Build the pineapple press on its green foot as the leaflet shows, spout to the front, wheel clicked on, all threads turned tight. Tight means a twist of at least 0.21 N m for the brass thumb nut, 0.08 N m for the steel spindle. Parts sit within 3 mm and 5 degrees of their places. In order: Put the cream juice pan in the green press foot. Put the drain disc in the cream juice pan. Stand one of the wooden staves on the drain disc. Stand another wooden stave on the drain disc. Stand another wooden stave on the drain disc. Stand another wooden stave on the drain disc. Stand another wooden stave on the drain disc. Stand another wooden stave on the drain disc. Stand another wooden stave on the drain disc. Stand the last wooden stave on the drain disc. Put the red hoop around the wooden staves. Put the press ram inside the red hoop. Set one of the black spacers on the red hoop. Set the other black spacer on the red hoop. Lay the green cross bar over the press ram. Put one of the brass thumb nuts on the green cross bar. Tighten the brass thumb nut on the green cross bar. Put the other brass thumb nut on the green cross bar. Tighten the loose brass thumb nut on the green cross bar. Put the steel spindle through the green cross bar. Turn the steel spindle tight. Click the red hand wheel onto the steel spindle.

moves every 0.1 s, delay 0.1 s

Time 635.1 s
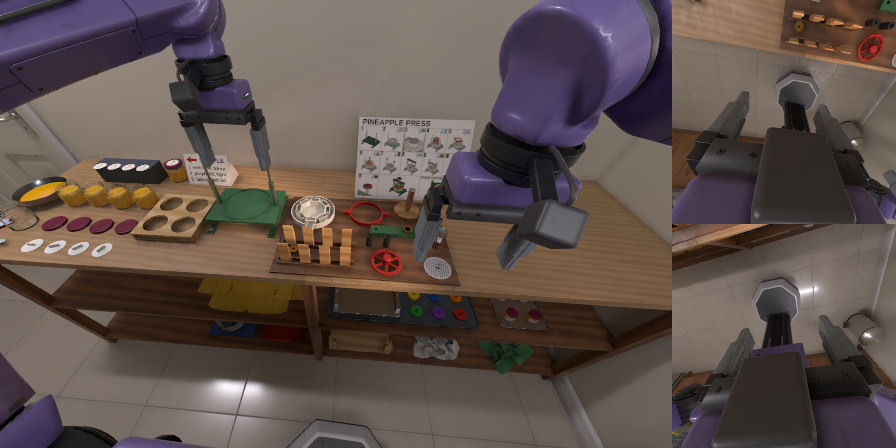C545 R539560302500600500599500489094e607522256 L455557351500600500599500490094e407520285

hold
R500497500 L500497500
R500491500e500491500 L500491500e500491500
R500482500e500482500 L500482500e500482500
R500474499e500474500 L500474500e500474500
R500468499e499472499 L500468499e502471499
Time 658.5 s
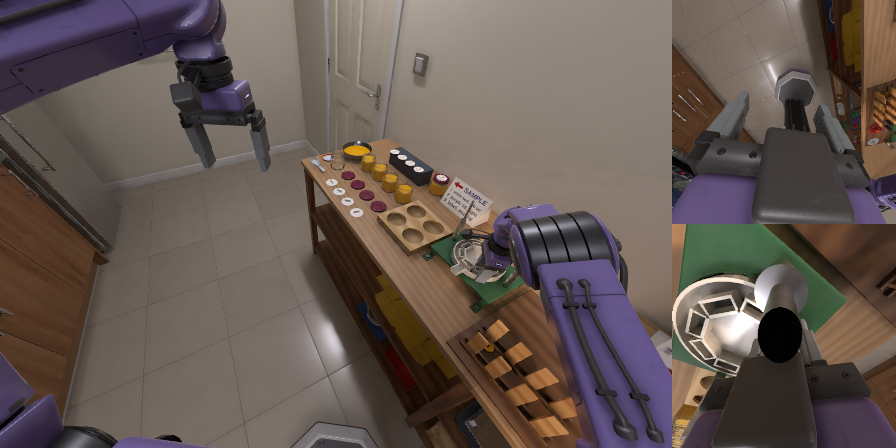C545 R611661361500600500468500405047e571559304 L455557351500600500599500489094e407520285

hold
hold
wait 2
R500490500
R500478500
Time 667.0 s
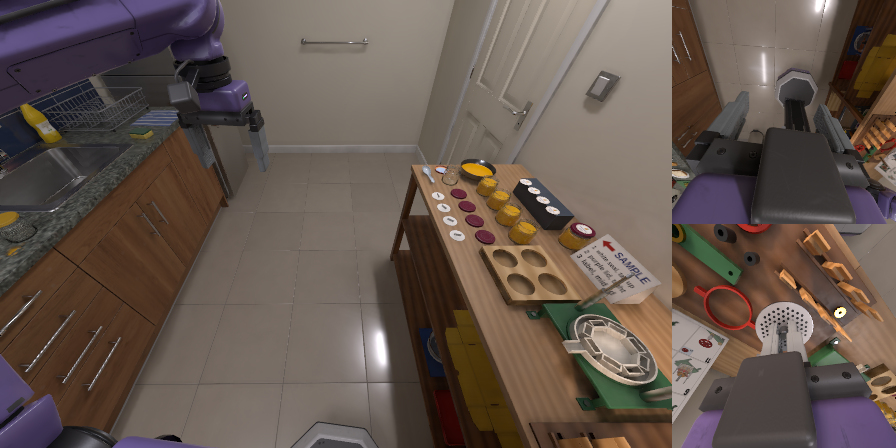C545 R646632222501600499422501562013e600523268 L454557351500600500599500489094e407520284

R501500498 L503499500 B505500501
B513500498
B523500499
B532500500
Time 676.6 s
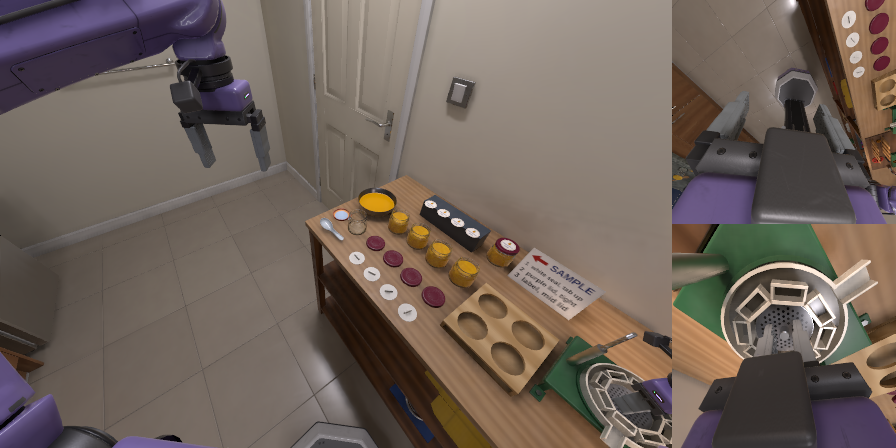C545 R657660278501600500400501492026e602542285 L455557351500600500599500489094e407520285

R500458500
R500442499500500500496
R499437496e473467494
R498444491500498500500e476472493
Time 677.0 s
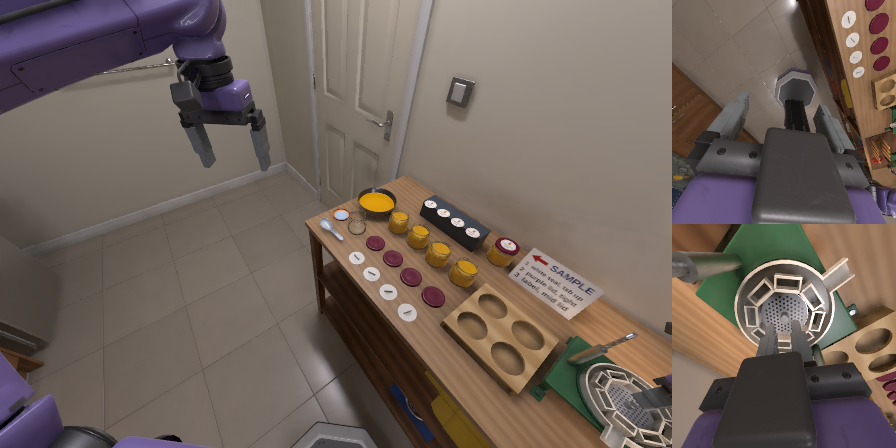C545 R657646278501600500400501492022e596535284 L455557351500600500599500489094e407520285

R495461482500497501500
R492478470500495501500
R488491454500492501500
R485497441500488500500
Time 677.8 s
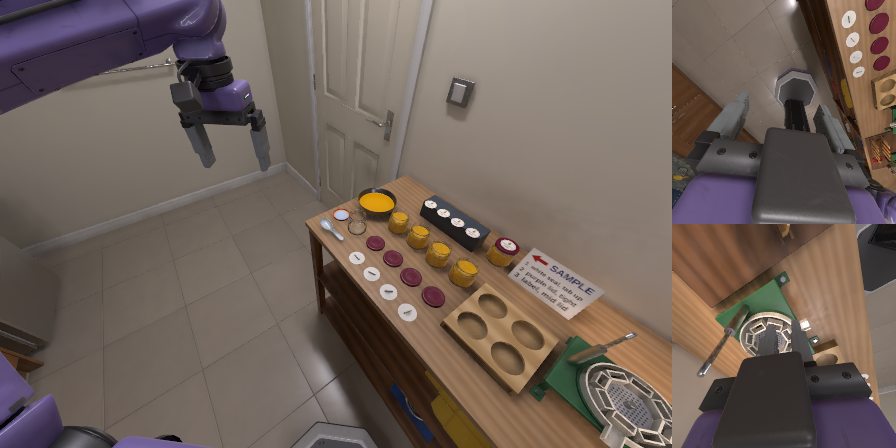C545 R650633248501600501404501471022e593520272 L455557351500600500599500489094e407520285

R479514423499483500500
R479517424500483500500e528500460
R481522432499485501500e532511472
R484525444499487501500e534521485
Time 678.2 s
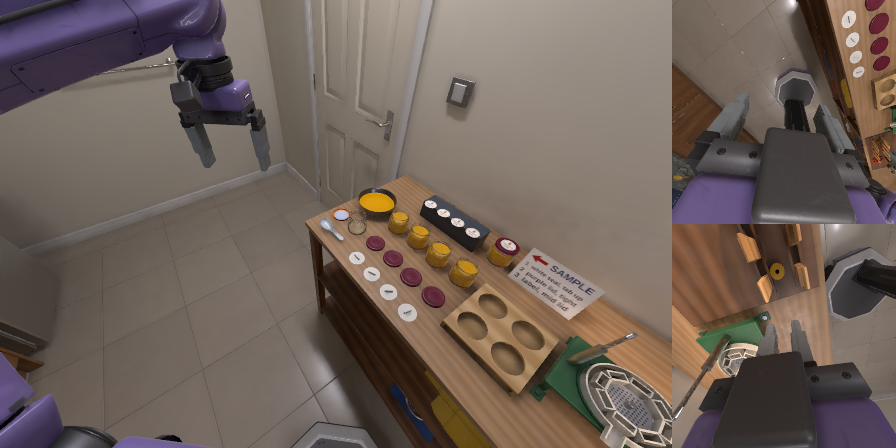C545 R641639219500600502413501450022e603518255 L455557351500600500599500489094e407520285

R490525463e529523494
R495522480e522519496
R499514493
R500506498
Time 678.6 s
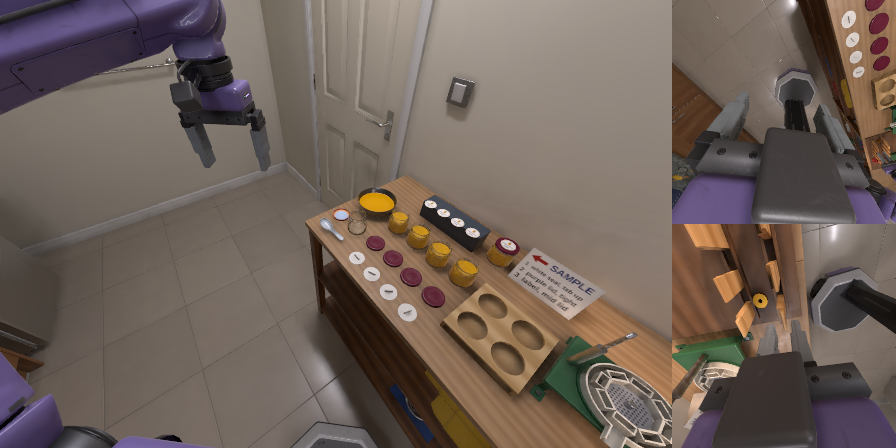C545 R639646209499600501417500444022e611524252 L455557351500600500599500489094e407520285

hold
hold
hold
hold
R502508499500499499500
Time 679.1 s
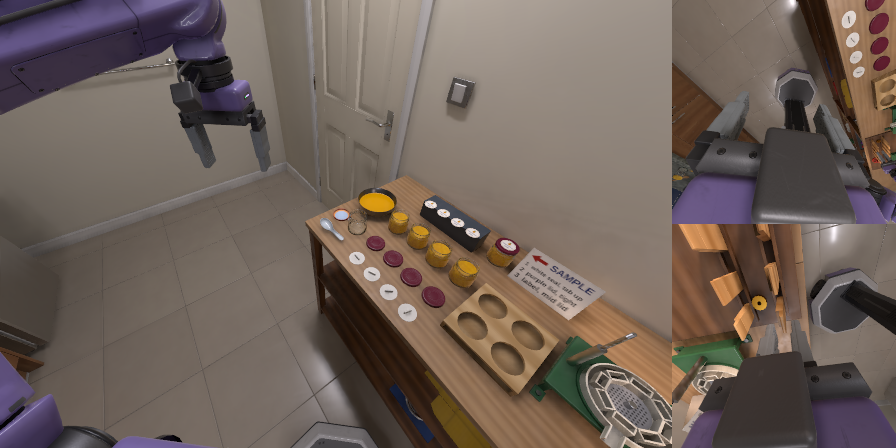C545 R639647209499600501417500444022e612525252 L455557351500600500599500489094e407520285

R502517498499498499500e511510496
R502523498e515516498
R501522499e514516499
R501515500e509510498
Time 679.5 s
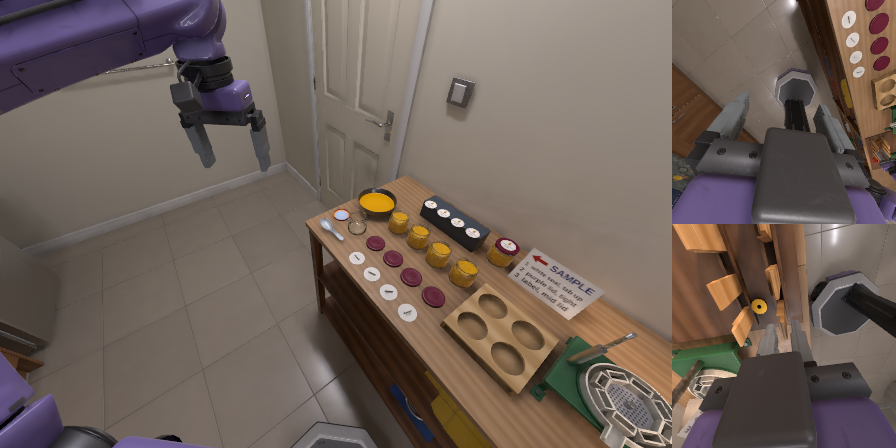C545 R639652209500600500418500443022e617529251 L455557351500600500599500489094e407520285

Re504504498
hold
R499499500500500499478
hold
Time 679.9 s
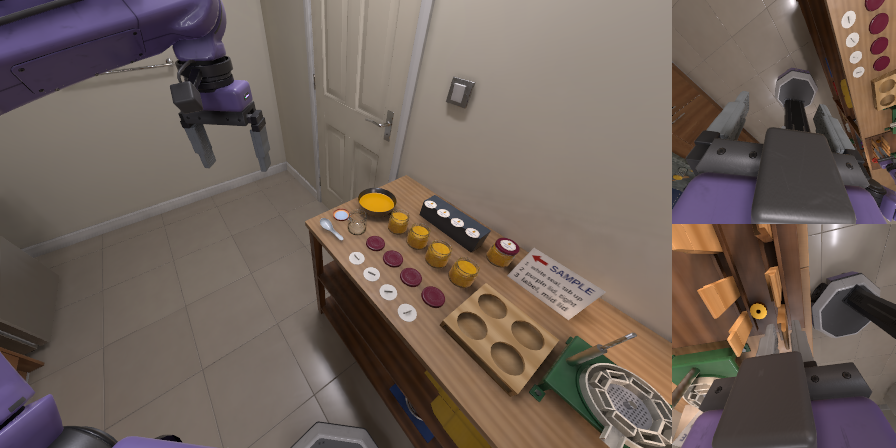C545 R640655209500600500418500443017e617530250 L455557351500600500599500489094e407520285

hold
hold
hold
hold
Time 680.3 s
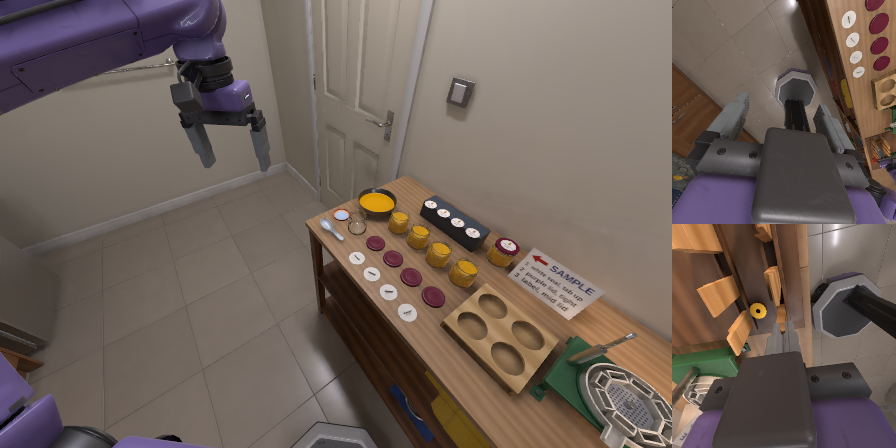C545 R639655209501600500418500443005e617530250 L455557351500600500599500489094e407520285

R500491500
R501480502
R503463508
R506450517
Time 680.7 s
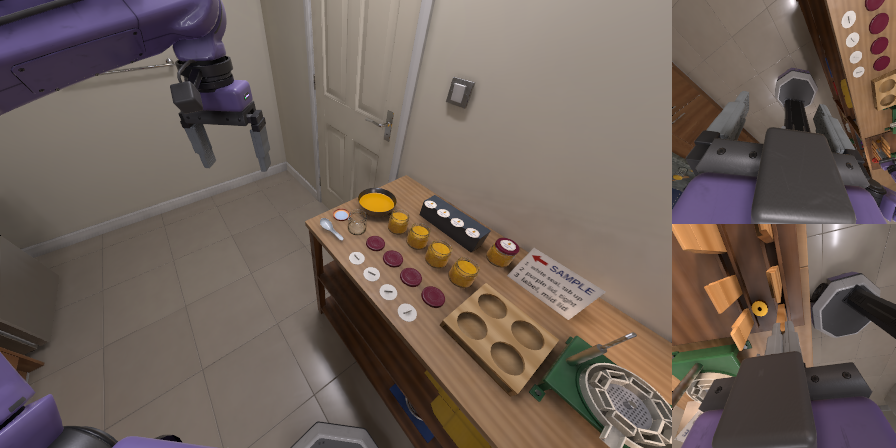C545 R640649210501600500418501443005e613527254 L455557351500600500599500489094e407520285

R509443527e459480538
R512444534e457485539
R513454538501500501500
R515466539
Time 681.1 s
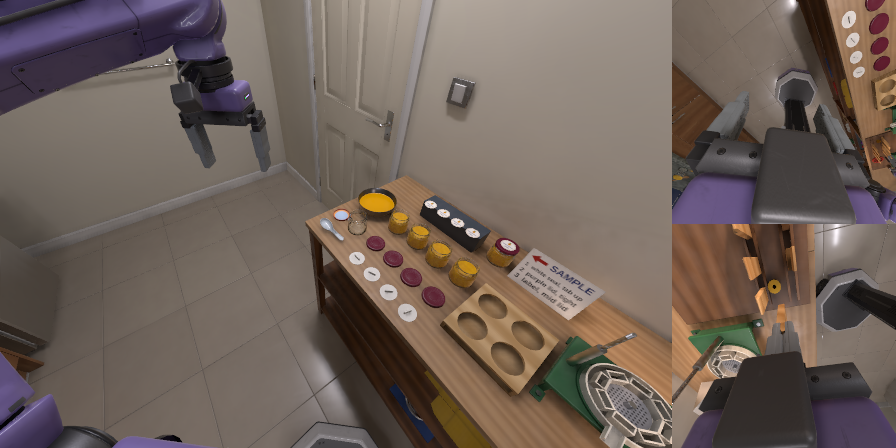C545 R643632218501600499418501443005e603522263 L455557351500600500599500489094e407520285

R518482544
R521495551
R524503562e491511522
R526507569e494515523
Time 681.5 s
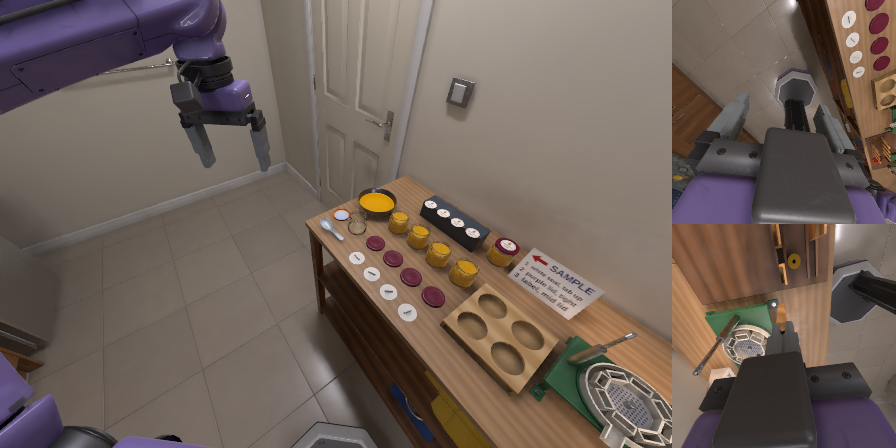C545 R649626235500600500418500443005e594520272 L455557351500600500599500489094e407520285

R527507574e496517523
R528508575e499518520
R528507575501501500500e502520518
R528509573e506522516
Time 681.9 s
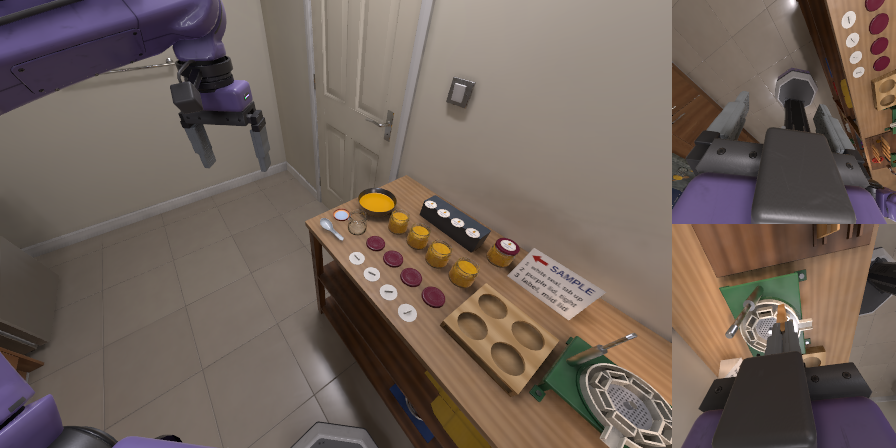C545 R660629263500600499418500443005e592528281 L455557351500600500599500489094e407520285

R525513566e510524514
R521518555501500500500e512524512
R514520536
R508518519
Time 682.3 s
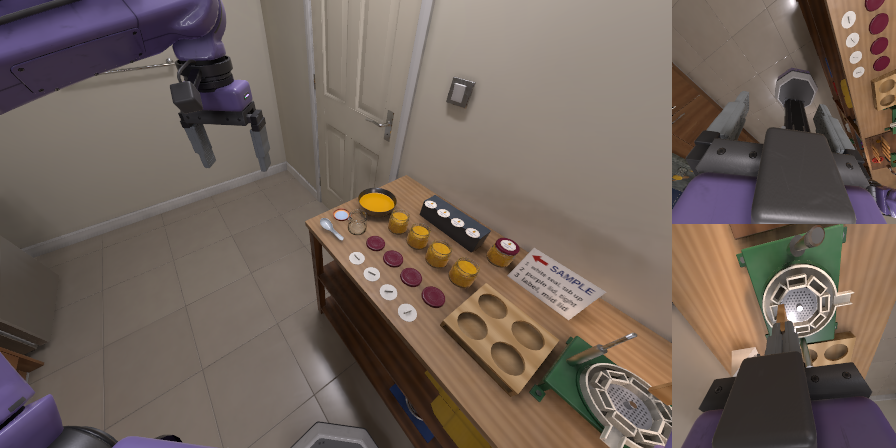C545 R667633282500600500417499444005e594535285 L455557351500600500599500489094e407520285

R503512506
hold
hold
hold
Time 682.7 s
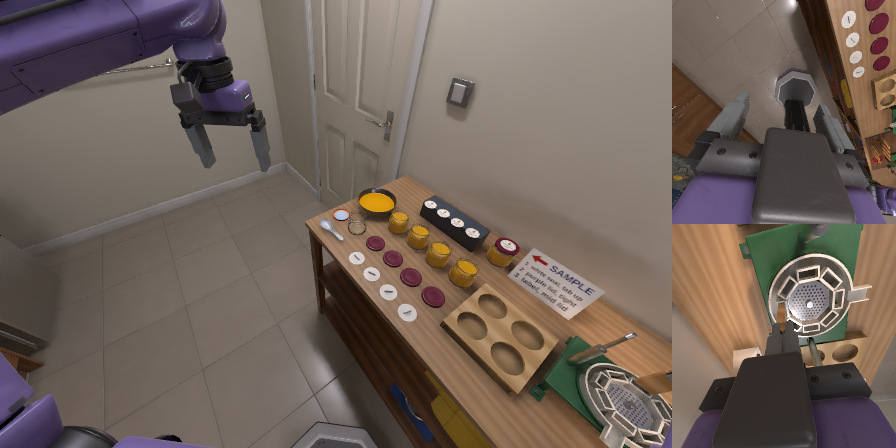C545 R668637285500600500417500444005e597538286 L455557351500600500599500489094e407520285

R500500500
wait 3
R500500500
R499501501499500499500
R499503501
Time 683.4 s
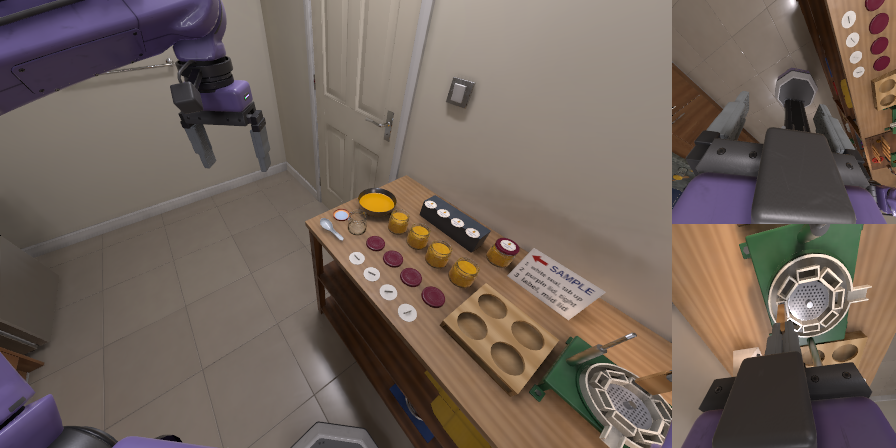C545 R668637285500600500417500444005e597538286 L455557351500600500599500489094e407520285

R499504500
R500505500
R500505500
R500506500
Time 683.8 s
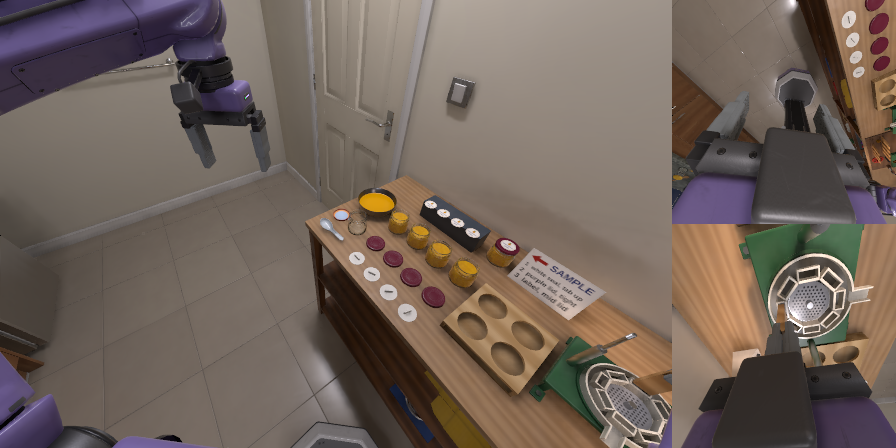C545 R668639285501600499417500444005e596539287 L455557351500600500599500489094e407520285

R500506500
R500506500
R500506500
R500506500
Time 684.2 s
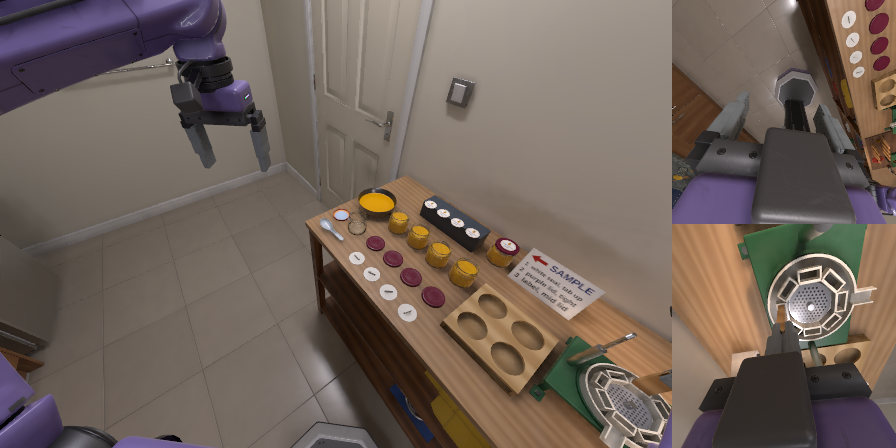C545 R668641285501600499417500444005e597540287 L455557351500600500599500489094e407520285

R500506500
R500505500
R500505500
R500505500
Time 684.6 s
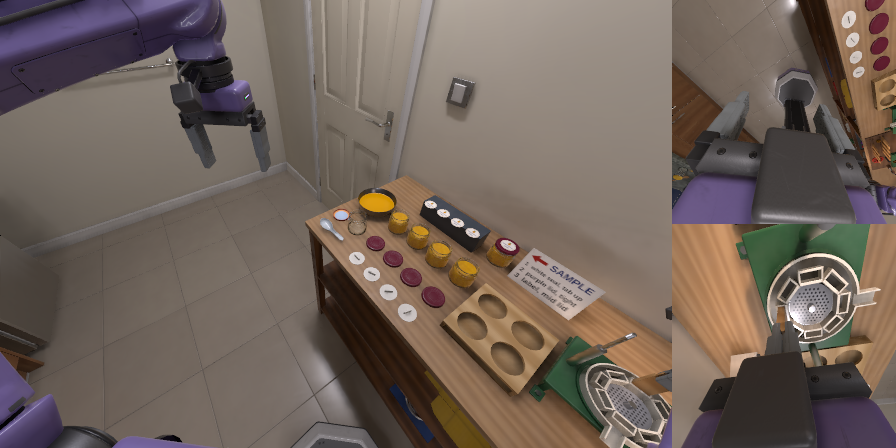C545 R668643285501600499417500444005e598541287 L455557351500600500599500489094e407520285

hold
R500502500500499500511
hold
hold
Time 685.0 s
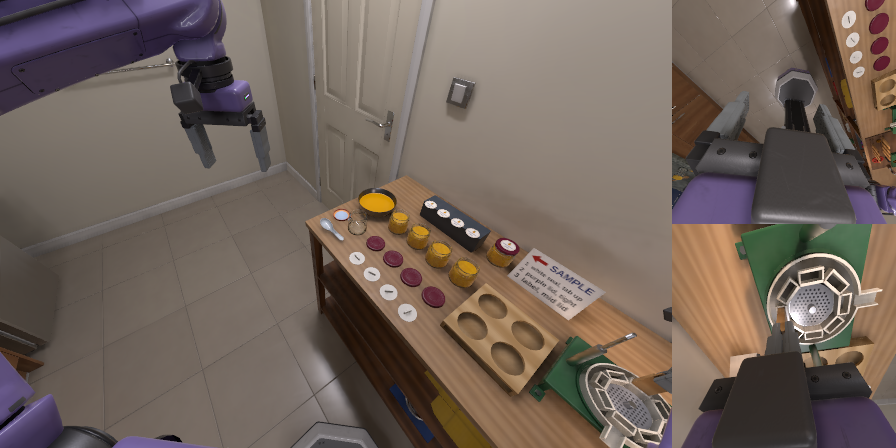C545 R668644285501600500417500443015e599542287 L455557351500600500599500489094e407520285

hold
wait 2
R500492499
R499482498500500500506
R496472495e488485498
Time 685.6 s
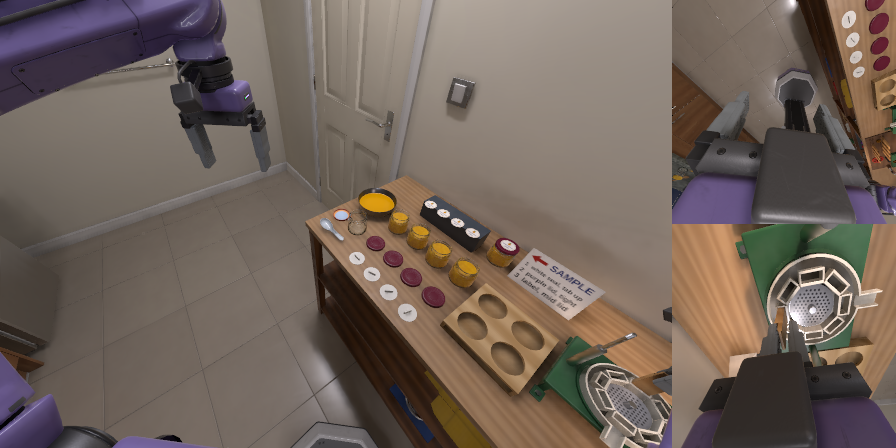C545 R668644285501600500418500443016e598541287 L455557351500600500599500489094e407520285

R491468490500501500500
R482475479
R473484468
R467494454
